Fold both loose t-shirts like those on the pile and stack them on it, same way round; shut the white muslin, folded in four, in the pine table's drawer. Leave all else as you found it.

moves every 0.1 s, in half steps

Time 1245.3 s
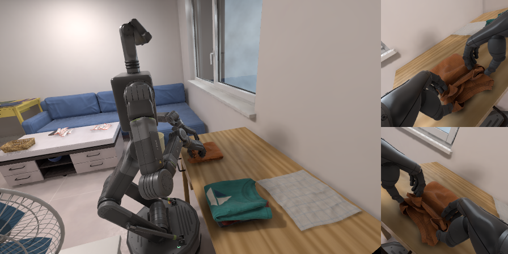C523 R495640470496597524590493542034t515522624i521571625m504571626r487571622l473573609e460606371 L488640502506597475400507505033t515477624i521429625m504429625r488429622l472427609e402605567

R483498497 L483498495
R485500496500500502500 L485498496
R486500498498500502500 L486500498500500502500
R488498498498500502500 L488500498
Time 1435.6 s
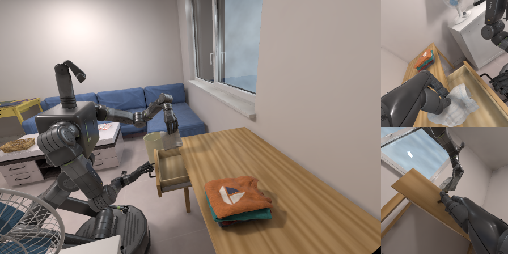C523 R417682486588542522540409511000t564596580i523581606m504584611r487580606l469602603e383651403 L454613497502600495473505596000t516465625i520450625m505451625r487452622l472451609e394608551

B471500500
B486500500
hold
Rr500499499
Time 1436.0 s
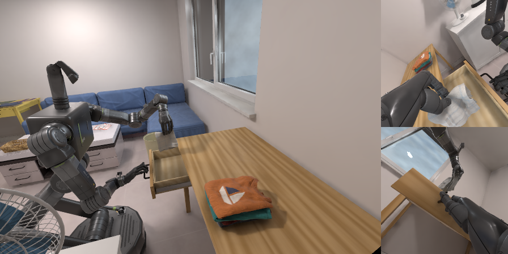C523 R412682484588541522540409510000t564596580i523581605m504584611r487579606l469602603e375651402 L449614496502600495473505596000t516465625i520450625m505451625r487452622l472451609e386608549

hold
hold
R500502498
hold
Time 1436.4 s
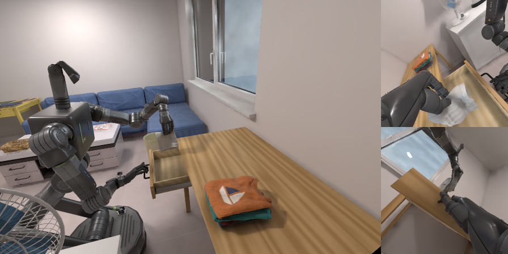C523 R412682484589541522540409510000t564596580i523581605m504584611r487579606l468602603e375651402 L449614496502600495473505596000t516465625i520450625m505451625r487452622l472451609e387608549

hold
R500498500500500500500
hold
hold
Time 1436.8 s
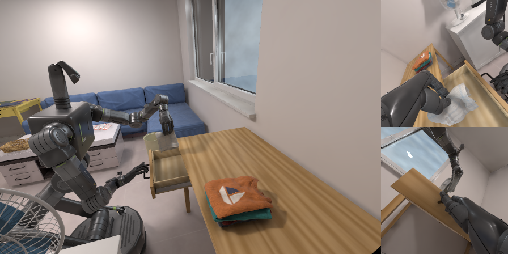C523 R412681484589541521540409511000t564596580i523581605m504584611r487579606l468600604e375651402 L449614496502600495473505596000t516465625i520450625m505451625r487452622l472451609e387608549

Rl501496502
hold
hold
hold
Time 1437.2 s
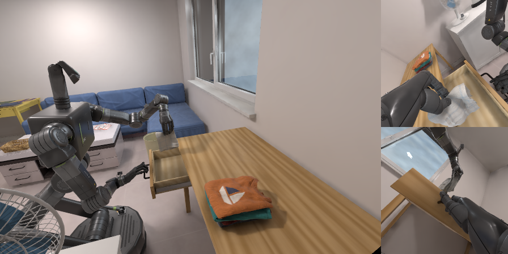C523 R412681484589541521539409510000t564596580i523581605m504584611r487579606l468601604e375651402 L449614496502600495473505596000t516465625i520450625m505451625r487452622l472451609e387608549

R500502498
hold
hold
hold
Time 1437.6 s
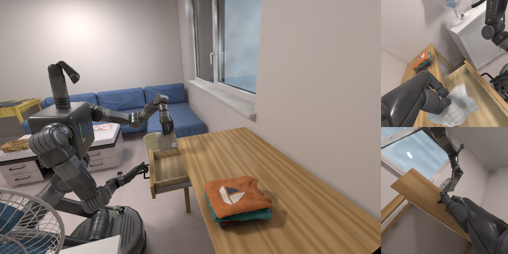C523 R412681484589541521539409510000t564596580i523581605m504584611r487579606l468601604e375651402 L449614496502600495473505596000t516465625i520450625m505451625r487452622l472451609e387608549

hold
hold
hold
hold
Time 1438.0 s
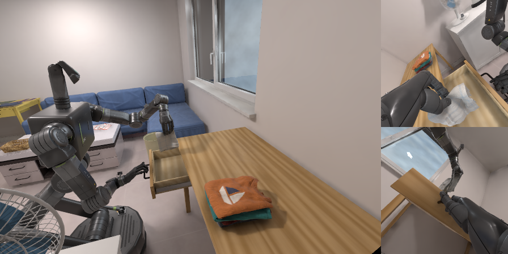C523 R412681484589541521539409510000t564596580i523581605m504584611r487579606l468601604e375651402 L449614496502600495473505596000t516465625i520450625m505451625r487452622l472451609e387608549

Rr500501500 L498498490498500498500
L497500482496500499500
L496502476494500499500
L496502474492500499500
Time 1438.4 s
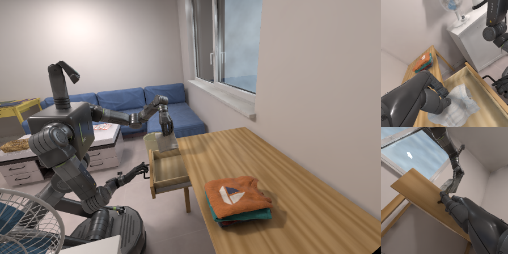C523 R412681484589541521539409510000t564596580i523581605m504584611r487580606l468601604e375651402 L449614492502600492473508596000t516465625i520450625m505451625r487452622l472451609e387609548

L498504472491500497500
L497506470489500496500
L497508466489500498500
L497508466489500498500
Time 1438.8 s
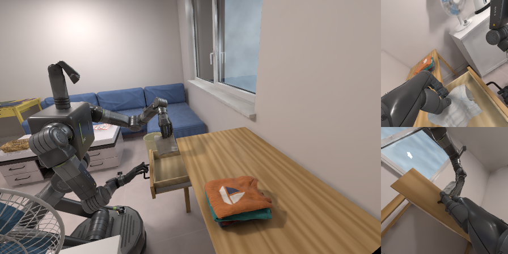C523 R412681484589541521539409510000t564596580i523581605m504584611r487580606l468601604e375651402 L449616486504599485473516595000t516465625i520450625m505451625r487452622l472451609e386613546

L498510464489500498500
L500514464489500496500
L500514464489500496500
L500516464489500498500
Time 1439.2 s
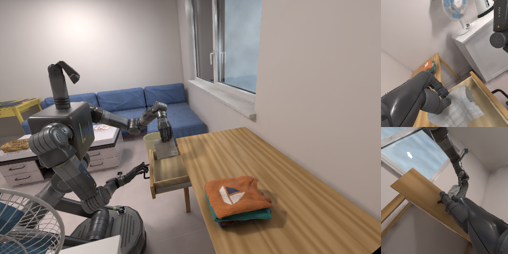C523 R412681484589541521539409510000t564596580i523581605m504584611r487580606l468601604e375651402 L449619478506597477473524593000t516465625i520450625m505451625r487452622l472451609e384617543

L502516461489500498500
L502520459489500496500
L502522461489500496500
L502524461489500496500e492516489
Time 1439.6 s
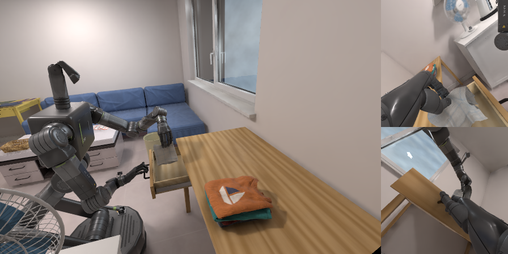C523 R412681484589541521539409510000t564596580i523581605m504584611r487580606l468601604e375651402 L450623470509595470474531591000t516465625i520450625m505451625r487452622l472451609e383622539

L504524463489500498500e494510499
L502528465489500498500e491510497
L501530471491500497500e492510499
L502528475493500497500e492504503
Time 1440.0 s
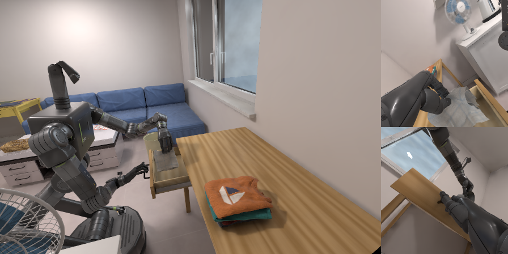C523 R412681484589541521539409510000t564596580i523581605m504584611r487580606l468601604e375651402 L450629463510593464475537589000t516465625i520450625m505451625r487452622l472451609e381624538

Rr500499500 L503528481496500499500e494506501
L502528486496500499500e493510495
L502532488
L501530492498500498500
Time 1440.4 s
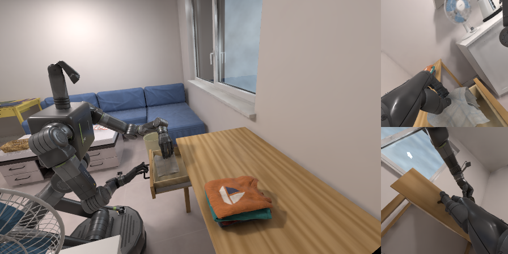C523 R412681484589541521539409510000t564596580i523581605m504584611r487579606l468601604e375651402 L451635460511592462475540588000t516465625i520450625m505451625r487452622l472451609e380625537

L501528494
L499526496
L500516498
hold
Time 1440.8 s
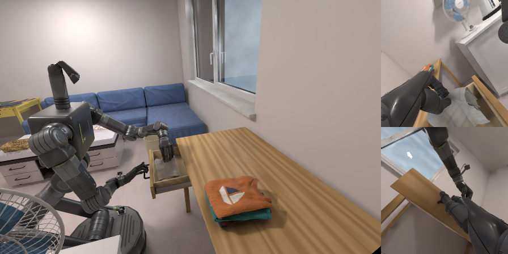C523 R412681484589541521539409510000t564596580i523581605m504584611r487579606l469601604e375651402 L451640460511592461475540588000t516465625i520450625m505451625r487452622l472451609e379628536

Ri500499500
hold
hold
hold
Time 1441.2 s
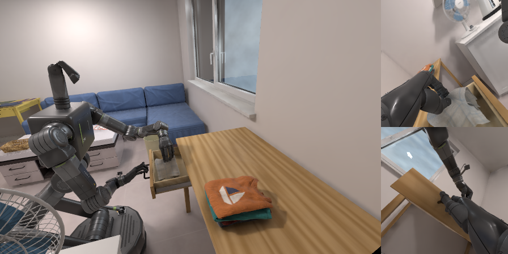C523 R412681484589541521539409510000t564596580i523580605m504584611r487579606l469601604e375651402 L451640460511592461475540588000t516465625i520450625m505451625r487452622l472451609e379628536

hold
L500498500
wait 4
L498506502
L497514507
L498520512
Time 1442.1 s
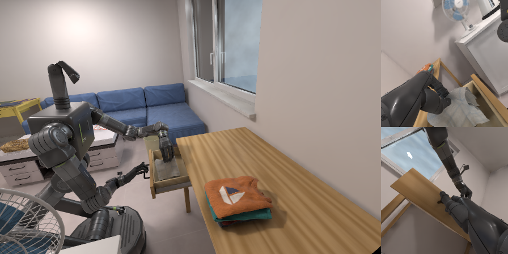C523 R412681484589541521539409510000t564596580i523580605m504584611r487579606l469601604e375651402 L451642461511592461475540588000t516465625i520450625m505451625r487452622l472451609e378628536

L496520515
L495520517
L493518519
Ri499500500 L494516523
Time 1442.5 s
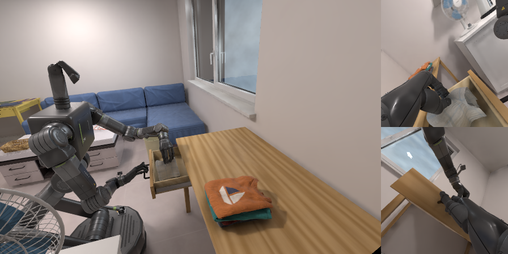C523 R412681484589541521539409510000t564596580i523580605m504584611r487579606l469601604e375651402 L450646465511591461475540588000t516465625i520450625m505451625r487452622l472451609e375630538

L492516528
L493518530
L493518530
Ri501500500 L493520530
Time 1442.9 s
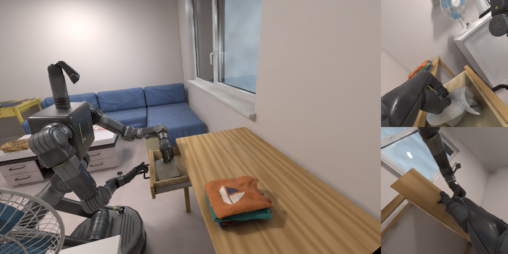C523 R412681484589541521539409510000t564596580i523580605m504584611r487579606l468601604e375651402 L449650471511591461475540588000t516465625i520450625m505451625r487452622l472451609e372631541

Rr500501500 L493522530
L493524530502500502500
L493524530
Rr500499500 L491524530
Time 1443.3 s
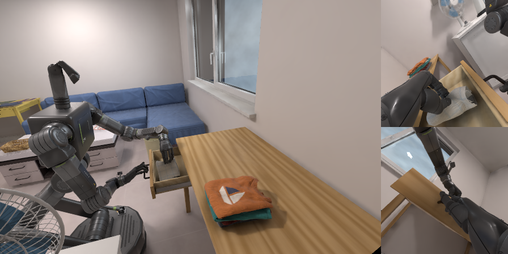C523 R412681484589541521539409510000t564596580i524580605m504584611r487580606l468601604e375651402 L447655477511592462475539588000t516465625i520450625m505451625r487452622l472451609e369632544

Rr500499500 L490526528502500502500
L492524528504500501500
L494524525506500501500
L494524525
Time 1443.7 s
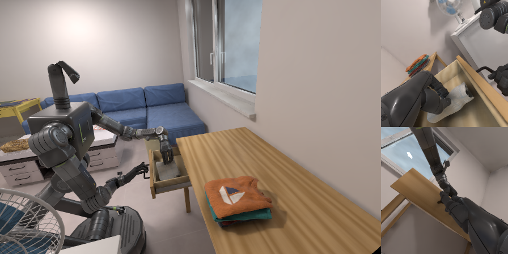C523 R412681484589541521539409510000t564596580i524580605m504584611r487579606l468601604e375651402 L446660483510593465475537590000t516465625i520450625m505451625r487452622l472451609e366633546

L494522525504500501500
L494520525504500501500
L494520523506500501500
L493520521
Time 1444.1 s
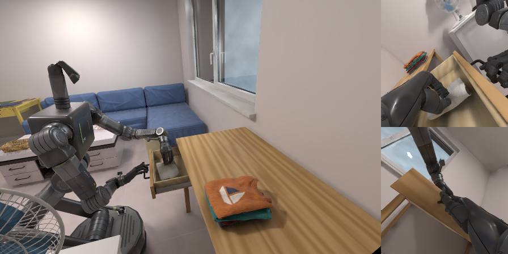C523 R412681484589541521539409510000t564596580i524580605m504584611r487579606l468601604e375651402 L444665488509594468474534591000t516465625i520450625m505451625r487452622l472451609e364633548

L495518519504500501500
L495516519
L495516517504500501500
L496514515
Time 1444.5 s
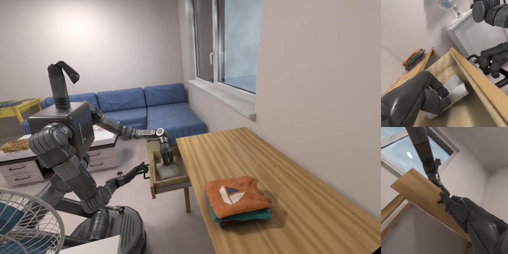C523 R412681484589541521539409510000t564596580i524580605m504584611r487579606l468601604e375651402 L443669492509595470474531591000t516465625i520450625m505451625r487452622l472451609e363633549

L498510512
L497506507
Rr500501500 L498502502
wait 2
Ri500501500r500498500 L500498500502500500500t503471488i499514494m499506497r500498500l500498500
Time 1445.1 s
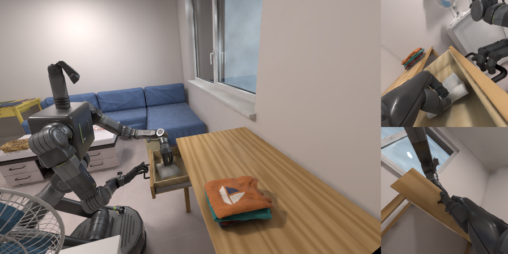C523 R412681484589541521539409510000t564596580i524580605m504584611r487580606l468601604e375651402 L443670493508595470474531591000t516465625i520450625m505451625r487452622l472451609e362633549

L498498502t501489495i500498499m498492499r500489501l498490502
L499498504t500511500i501479501m499476502r499479501l498478501
L499498506502500502500t499520500i500476500m500475501r500475499l500476500
Ri500499500r500501500 L499498506t499524501i500478499m501482499r501481499l501481499
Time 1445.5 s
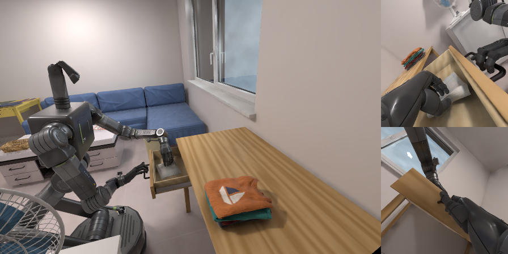C523 R412681484589541521539409510000t564596580i524581605m504584611r487579606l468601604e375651402 L443670494508595471474530592023t516471624i521435626m504431627r486433623l470432611e362633550

L499498504t499514500i500487499m500490498r501490498l502489499
L497498505t500504500m500496499r501495499l501494499
L499498504502500500500i500498500l501497499
L499498504
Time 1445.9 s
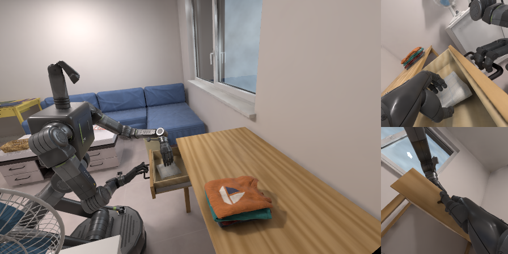C523 R412681484589541521539409510000t564596580i524581605m504584611r487579606l468601604e375651402 L443670496508596472474529592047t515484624i521422625m504422625r488422621l472421609e362632551

Rr500499500 L498498502
L499498504502500502500
L499496504
L499486506504500501500
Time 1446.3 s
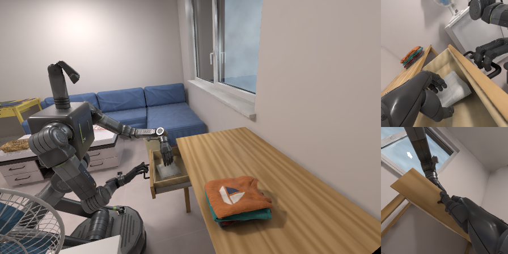C523 R412681484589541521539409510000t564596580i524580605m504584611r487579606l468601604e375651402 L442670497507596473474528592047t515484624i521422625m504422625r488422621l472420609e362632551

L497476507
L495464509504500501500
L496460511504500501500
L496452511504500501500
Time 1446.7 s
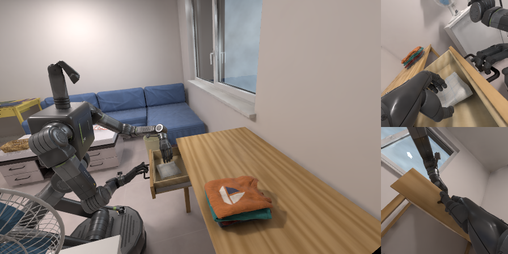C523 R412681484589541521539409510000t564596580i524580605m504584611r487579606l468601604e375651402 L442664499507597476473525593047t515484624i521422625m504422625r488422621l472420609e362630554

L493448509504500501500
L493444509504500501500
L493442509
L493440507502500502500
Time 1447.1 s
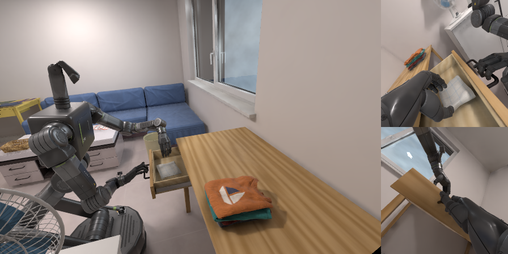C523 R412681484589541521539409510000t564596580i524580605m504584611r487579606l468601604e375651402 L440653501506598479473522594047t515484624i521422625m504422625r488422621l472420609e363626558

L493438507504500501500
L493438507
L493440507
L495442505502500502500
